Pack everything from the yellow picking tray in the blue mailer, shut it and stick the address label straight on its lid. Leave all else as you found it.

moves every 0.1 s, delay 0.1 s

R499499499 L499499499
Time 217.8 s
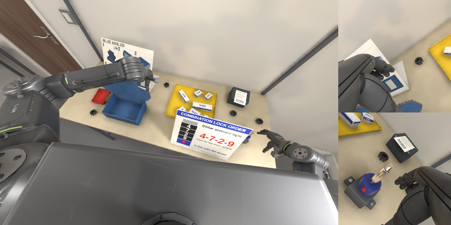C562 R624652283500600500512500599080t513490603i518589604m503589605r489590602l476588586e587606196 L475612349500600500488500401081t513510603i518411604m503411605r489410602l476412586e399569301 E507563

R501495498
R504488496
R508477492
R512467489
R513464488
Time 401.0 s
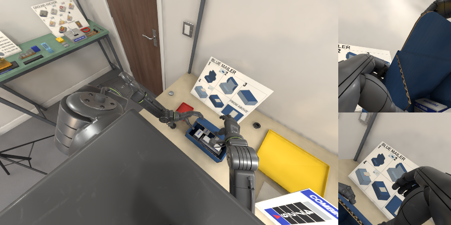C560 R558621302494590542542464583062t513502605i518576606m503577605r490577603l477577591e554624196 L542652319577540451438561452067t513501605i518421606m503422605r489423602l477424591e452591334 E542560

R499500498 Lt502464495i499520499m501511499r500506500
R494503495502500498500 L500500498501500500500t501471496r500507500
R489508492504500496500 L499501498502500499500t500476497i499518499m501513499l500502500
R484514489507501493500 Lt500483499i500515500m500508500r500505500l500502500
R480518488510501491500t501497500 Lt499487500i500512500m500507500r500502500l499501499
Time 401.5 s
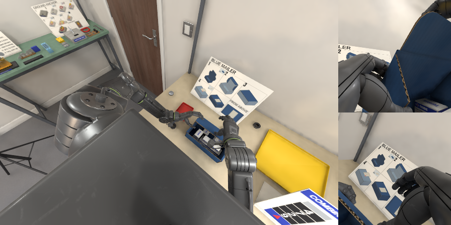C560 R555623300497589546541459582058t512505605i518576606m503577605r490577603l477577591e550624192 L542653319578540452439563452058t513494604i518423605m503423605r489423602l478430593e452592334 E542560

R479523490511500490500 L499500499501501500500t499490500i500509500m500505500l499499499
R481527493509499491500t502493500 Lt501490500i500508500m500506500r500504500l499498499
R485531497506499494500t502491499 L500499499501501500500t504488500m500505500l499497498
R491533501503500498500t503489499 L500499498501500499500t506486501i500505500m500504500l499497498
R498532505497500503500t504488499 Lt507486501l499497498
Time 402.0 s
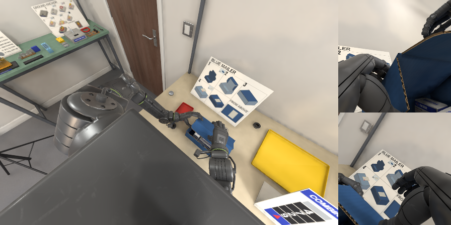C560 R550631299506583555536447577056t510508604i518576606m503577605r490577603l477577591e541623183 L542653319579539452439564453061t509499604i518425605m503425605r489424602l478431593e453592334 E542560

R504531509492500508500t504488499 L499499498501500500500t507487501m500503500l499497498
R510528512488500511500t504490499 L499499498501501500500t507487501i500504500l499497498
R513524513487500513500 Ll499497498
R513518512487500512500t499499500 Lt505488501l499497498
R512513510489500511500t498502501 L499500497501500501500
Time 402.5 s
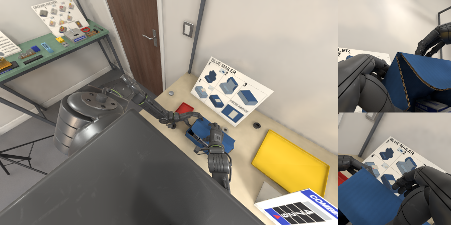C560 R552644303495590543542463583069t517494603i518576606m503577605r490577603l477577591e547624191 L542653319579539453440566454061t513497604i518424605m503424605r489424602l478431593e453593333 E542560

R508507506493500507500t496504501 Lt503489501i500507501l499497498
Rt496506501
R502501500t495507501 Lt502487500i500509500m501506499l499497498
R501500499500500500500t495508501 Lt502482499i500512500m501507499l499497498
Rt494509501 L500500498t502479499i500513500m501508500r501505500l499497498
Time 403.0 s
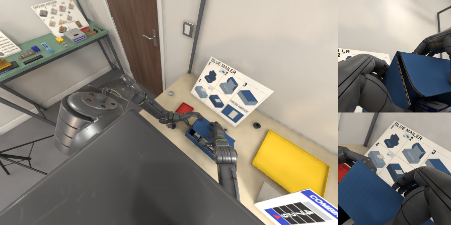C560 R554646305487593535545474585068t516496604i518576606m503577605r490577603l477577591e551624195 L542653318579539453441566455060t513496605i518424605m503423605r489424602l478431593e453593333 E542560

Rt494509500 Lt501482499m500508500l499497498
Rt495509500 Lt501486499i500511500l499497498
Rt495509500 Lt500488500i500510500m500507499r500504500
Lt500490500i500509500m501505499l499497498
Lt499492501i500508501m501504500r500502500
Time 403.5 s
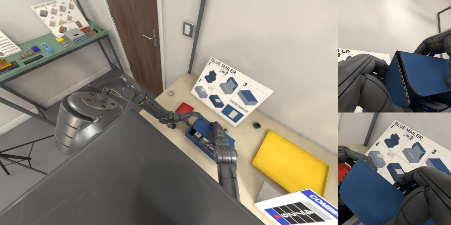C560 R554646305487593535545474585063t513501604i518576606m503577605r490577603l477577591e551624195 L542653319579539453441566454059t514495604i518423605m503423605r489424602l478431593e453593333 E542560

Rt496507500 Lt499493500i500507500
Lt500496500i500504500m500502500r500501500l499497499
Rt496507500 Lt500499500i500501500m500501500r500501500l500499500
R501500499 Lt500501500i500499500m500499500r500499500
Lt500501500i500499500m500499500r500499500l500498500
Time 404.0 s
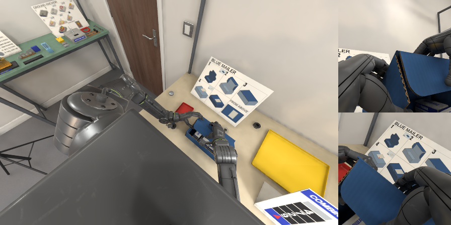C560 R554646305487593535545474585061t512502604i518576606m503577605r490577603l477577591e551624195 L542653319579539453440566454062t513496604i518421605m503421605r489422602l478431593e453593333 E542560

Lt500502500i500499500m500498500r500498500l500497499
Lt500503500i500498500m500498500r500498500l500497499
L500500498t500507500i500496500m500495500r500495500l499492498
Lt500505500l500493498
Rt497504501 Li500499501m501498500r501498500l499491497
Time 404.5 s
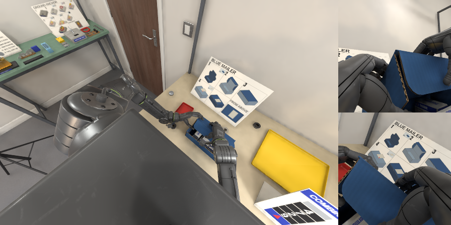C560 R554647305487593535545474585060t512504604i518576606m503577605r490577603l477577591e551624195 L542653319579540453440566455072t513501604i518417605m503417605r489418602l478427592e453593333 E542560

Li500502501m501502500r501501500l499493497
R501500499499500501500t497503500e506499501 L498499501
R500500498497500503500 L492499503t499500500i500503500r500501500
R499502496495500505500t497502500 L484498508
R497504495494500505500 L473494514502501501500
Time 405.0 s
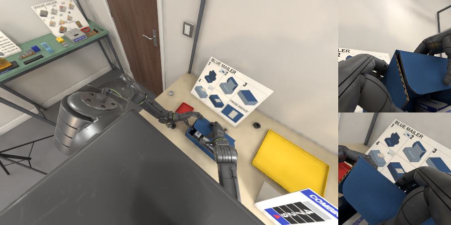C560 R554647305485593533546477586060t512504605i518576606m503577605r490577603l477577591e552624196 L540653319579540453440566455073t513503604i518417605m504418605r490418602l477421590e451592334 E542560

R496507494t497501500 L470491517505504503500i500502500m500501500e483478510
R495511493500500500500 L476488514510508506500l499497499
R494514492504499497500t500502500m500499500r500497500l499498501 L485488510514511509500
R494517492506499494500t501507500i500496500m500497500r500494500l499496501 L491487506516513511500i500499500
R495519492508500493500 L493486505517514512500
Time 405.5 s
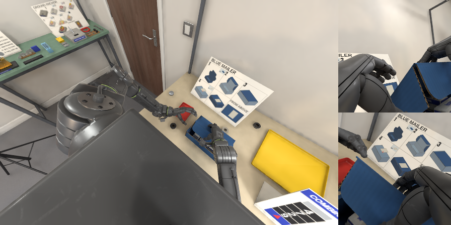C560 R552651302485593532546478586063t513502605i518577605m503578605r490576602l477575592e551624193 L530650325569554452430565471071t512503604i518419605m504418605r490418602l476418589e445581339 E542560

R495520493508500492500r499500500 L494485505517514512500
R495520493508500492500t499507500 L494485505517514512500
R496517495507500493500r499500500 L494486505517513512500
R497513496505500495500t498504500i499500500 L494486505517513512500
Rt498502500m500498500r501500500 L494486504517514512500e493473505
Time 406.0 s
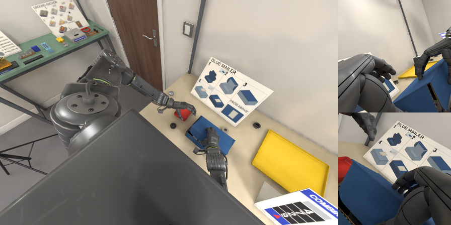C560 R551657301494590542543464583060t513503605i518576605m503577605r489576602l477573592e544624188 L527645328551574455417556499072t512503604i518418605m504418605r490418602l476418589e442567343 E542560

R500505498t498501500i499501500m500499500 L494486504517514512500e493475503
Rt498501500i500501500 L495486504517514512500e495476503
Rm500499501 L495486504517513512500e499475503
Rt498502500 L495486504517513512500e502474504
Rt497504500i500499500 L495486503517513512500e505472504
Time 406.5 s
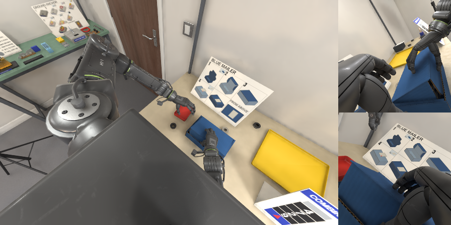C560 R550659301496590543542462582065t514500604i518577605m504578605r490576602l477573592e543624187 L523639330527592470412536531072t512503604i518418605m504418605r490418602l476418589e440557344 E542560

Rt497507500m500497500 L494486503517514512500e507471504
L494487503517514512500e509471504
Rt496506500 L494487503518514512500e512470504
Rt497504500 L495488503517513512500e513472503
Rt497503500m500498500 L495489502514511511500e513475502
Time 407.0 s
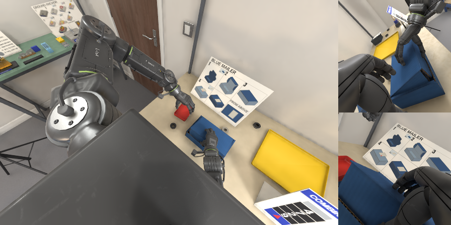C560 R550659301496590543542462582064t513501604i518577605m504578605r490576602l477573592e542624187 L520635333509599489415513552072t512503604i518418605m504418605r490418602l476418589e444545346 E542560

Rt498503500i501500500 L496492501511509508500e510482502
Rt498502500 L498495500
Ri500501500
Rr499500500
Rt498502500 L500499499500500501500
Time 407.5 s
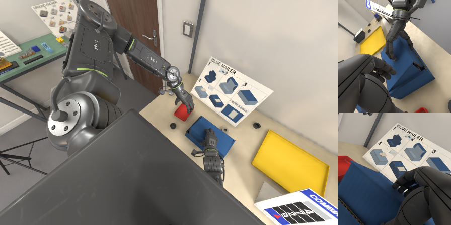C560 R550659301495590543542462582065t514500604i518578605m504578605r490576602l477573592e542624187 L519632334500600501420500560072t512503604i518418605m504418605r490418602l476418589e446540346 E542560

hold
Ri500499500
R500500498
R498498495
R495496490501500499500
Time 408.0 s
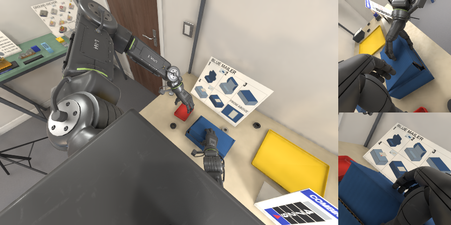C560 R550658300495590543542463583066t514500604i518578605m504578605r489577602l477573592e542624187 L519632334499600500420499560072t512503604i518418605m504418605r490418602l476418589e446540346 E542560

R491493484m500498500
R487491479t500501500
R487498480r500501500l500505499
R488508483501500499500r500501500
R491518487
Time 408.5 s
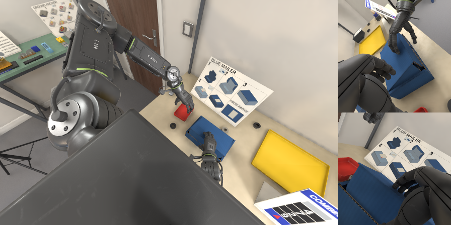C560 R545657294497590544542461582064t512502604i518578605m504579605r489578602l476577591e537622180 L518632334499600500420499560072t512503604i518418605m504418605r490418602l476418589e446540346 E542560

R493524491m500496501r500499500
R495522494i499498501
R497519495m500494501r500498500
R498515496
R499512497m499494500
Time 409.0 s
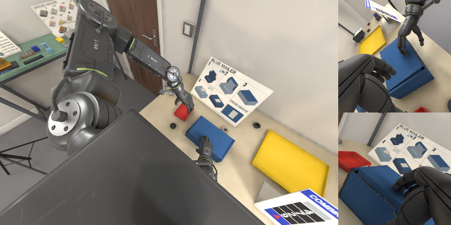C560 R544666291497589545542460582063t512502604i517576606m504579606r489577602l476578591e532621179 L518632334499600500420499560072t512503604i518418605m504418605r490418602l476418589e446540346 E542560

Ri501500500m499494500
hold
Ri500501499m500494499
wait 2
Rm500495500
R500498499
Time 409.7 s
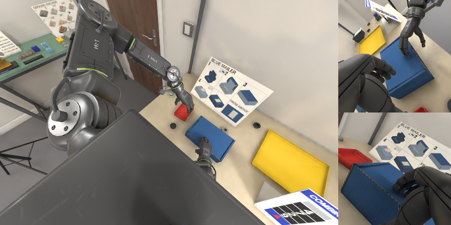C560 R543667291497589545541460582062t512502604i517577605m503576605r489577602l476578591e532621179 L518632334499600500420499560072t512503604i518418605m504418605r490418602l476418589e446540346 E542560

R500492499
R500483498
R501473497m500501500r500501500
R504465492m500504500
R508458486e522496483
